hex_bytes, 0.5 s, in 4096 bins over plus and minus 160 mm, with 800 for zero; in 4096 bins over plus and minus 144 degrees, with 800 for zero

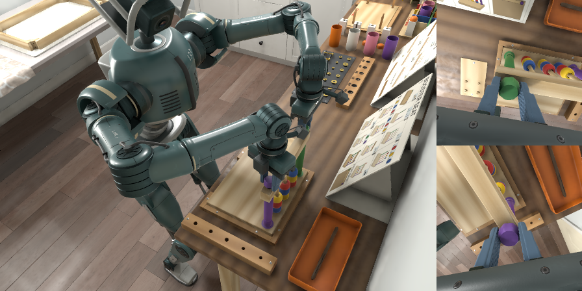R 79 712 555, 0 100 0, 66 0 -75, 29. L 197 710 741, 0 100 0, -56 0 -83, 29. Base. Camera 943, -5 72 70, 100 7 0

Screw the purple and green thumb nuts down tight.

8078058007FE804565A648058038048028035669A4800800800
